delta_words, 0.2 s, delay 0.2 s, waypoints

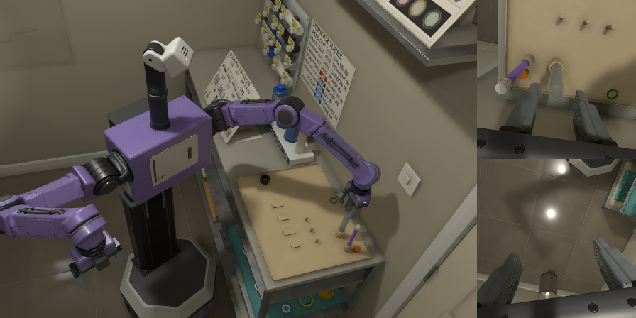R -288 966 511, 0 100 0, 75 0 67, 94. L 508 1188 916, 0 100 0, -28 0 96, 45. Base. Camera 1366, 5 72 70, 100 -7 0

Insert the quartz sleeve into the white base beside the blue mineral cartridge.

R left 1 L down 5 tipaway 0 B500500500
